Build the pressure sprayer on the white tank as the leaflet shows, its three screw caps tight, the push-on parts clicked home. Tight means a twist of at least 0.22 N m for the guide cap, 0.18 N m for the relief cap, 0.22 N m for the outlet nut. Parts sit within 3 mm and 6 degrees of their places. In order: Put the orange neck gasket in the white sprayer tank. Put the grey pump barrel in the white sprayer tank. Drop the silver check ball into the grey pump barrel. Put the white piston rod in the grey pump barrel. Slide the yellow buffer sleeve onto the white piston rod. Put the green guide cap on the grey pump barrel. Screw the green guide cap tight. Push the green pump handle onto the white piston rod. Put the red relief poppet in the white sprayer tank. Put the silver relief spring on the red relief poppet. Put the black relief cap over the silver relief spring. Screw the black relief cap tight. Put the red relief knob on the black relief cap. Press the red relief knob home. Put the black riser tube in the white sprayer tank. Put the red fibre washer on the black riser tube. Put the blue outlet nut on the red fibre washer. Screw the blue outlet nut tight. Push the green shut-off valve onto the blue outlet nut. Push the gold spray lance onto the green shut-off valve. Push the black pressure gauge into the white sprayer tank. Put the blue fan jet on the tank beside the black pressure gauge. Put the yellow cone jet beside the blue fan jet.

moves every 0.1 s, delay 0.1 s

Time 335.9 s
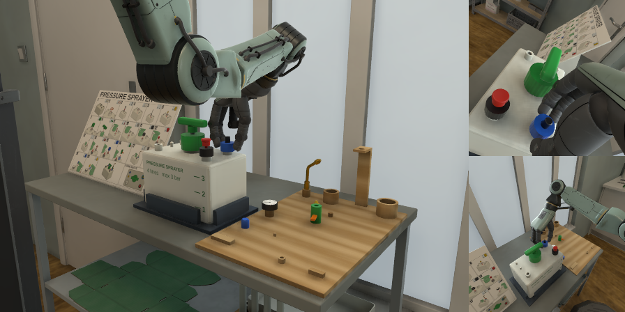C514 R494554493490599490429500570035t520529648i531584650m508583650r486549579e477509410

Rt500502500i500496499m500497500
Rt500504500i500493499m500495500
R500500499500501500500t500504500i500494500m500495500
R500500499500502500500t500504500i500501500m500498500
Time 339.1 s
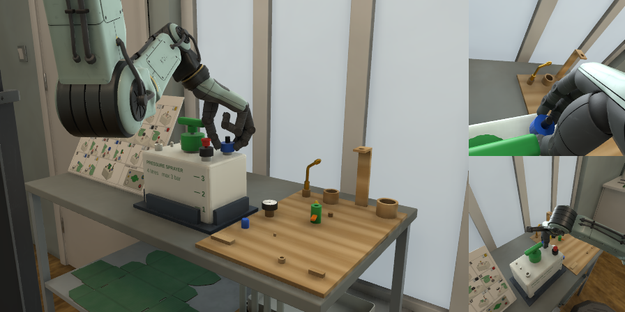C514 R493554492499599513599499516026t520534648i531580650m508579650r486552567e454517392

R499500500500498501500t500499500i500501500m501500500
R499500500500498500500m500501500
R499500500500498500500t500499500m500501500
R500500500500496500500t500499500i500501500
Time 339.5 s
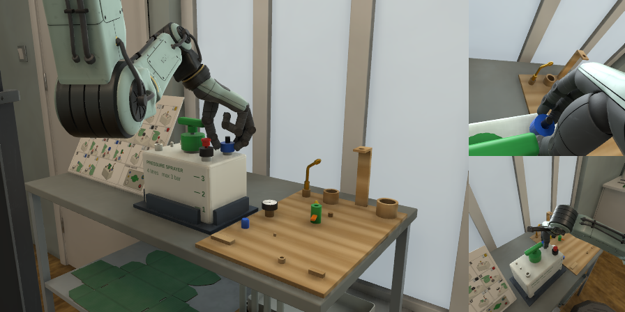C514 R493554492498599513598499519029t520533648i531582650m508580650r486552567e454518391

R501500500500488500500t500498500i500502500m500502500
R501500500500479500500t500498500
R501500499500474500500
R501500499500471500500m500501500r500499502
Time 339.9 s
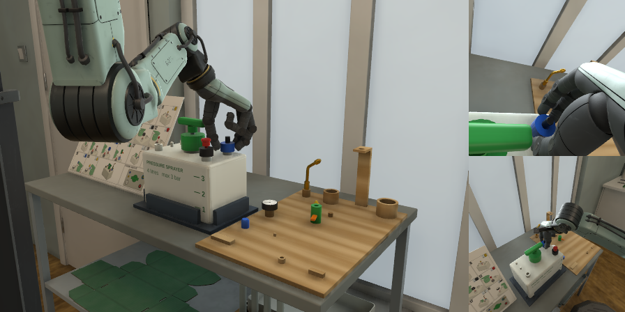C514 R493554492495599512591500541033t519531648i531583650m508583650r486552567e454518388

R502499500501470500500r500498505
R502500500501470500500t500499501r500497508
R502500500500470500500r500498508
R502500500500471500500r500499507
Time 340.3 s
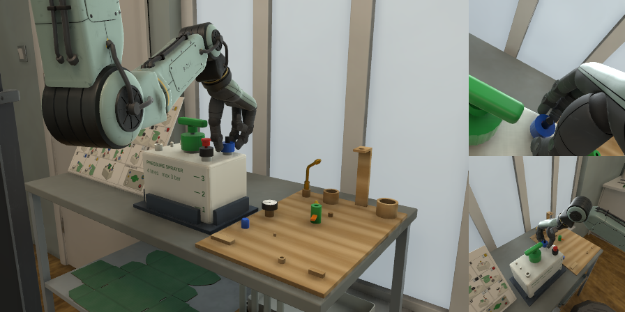C514 R493554492490599509564500577034t519530649i531584650m508583650r486549573e455519382

R501500501500471501500t500499500
R501500501500471501500
R502500501500470500500r500500501
R502500501500468500500
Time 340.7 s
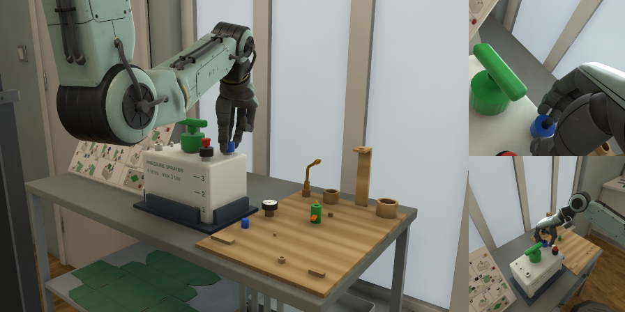C514 R494554492487599503524500597035t519529649i531584650m508583650r486548579e458518385

R501500501500466500500
R501500501500463500500
R501500502500461501500
R501499503499459501500
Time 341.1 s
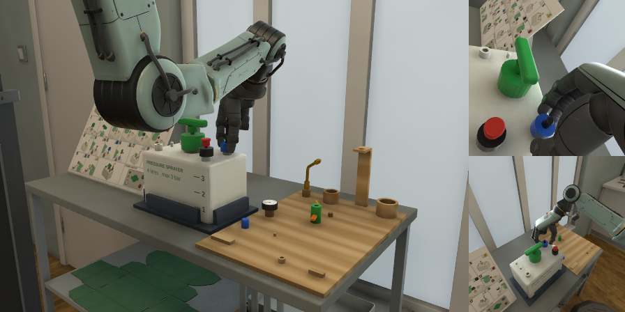C514 R494554492488599497470499595036t519529649i531584650m508583650r486548579e466516395

R500499502499459500500
R500499501499472500500
R499500500499489500500
R499500499
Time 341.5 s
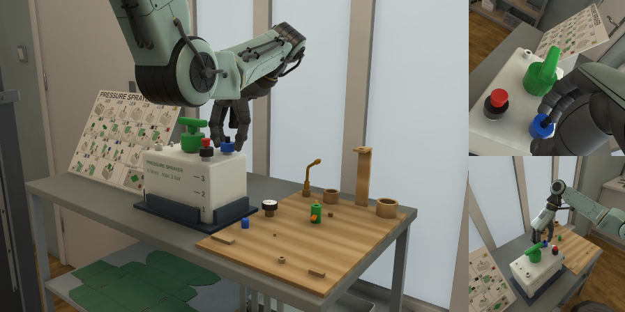C514 R495554493490599491429500571036t519529649i531584650m508583650r486548579e477509409

R500499499500500500500
hold
Rt500502500i500498500m500498500
R500501501t500505500i500494500m500495500
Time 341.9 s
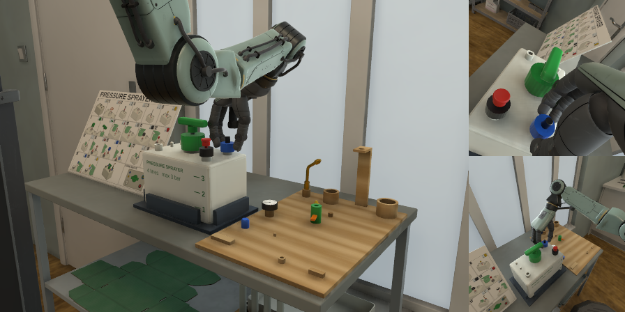C514 R494554492490599491429500570036t519529649i531584650m508583650r486548579e477509410

R500501500500501500500t500505500m500494500
R500500499500502500500t500505500i499499500m500494500
Rt500501499i499497499m500498499
R500500499500502500500t501507498i499494498m500496498r500500499
